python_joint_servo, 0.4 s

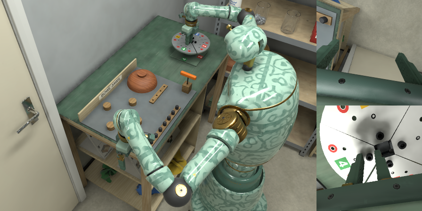R joints 104 74 -89 95 128 -114 -106, 485 -458 114, 0 0 -100, -27 -96 0, 22. L joints 65 75 -33 113 151 -149 95, 422 420 169, -1 0 -100, -1 100 0, 110. Torso joints 245. Base. Camera 74 994 1178, 26 -63 -74, -92 -40 2
right.servo_j([1.814, 1.297, -1.554, 1.665, 2.237, -1.984, -1.845])
right.gripper.move(0.022)
left.servo_j([1.131, 1.314, -0.572, 1.968, 2.635, -2.601, 1.650])
left.gripper.move(0.110)
torso.move(0.245)
base.move(0.000, 0.000, 0.000)

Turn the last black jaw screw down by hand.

right.servo_j([1.730, 1.295, -1.451, 1.666, 2.236, -2.021, -2.565])
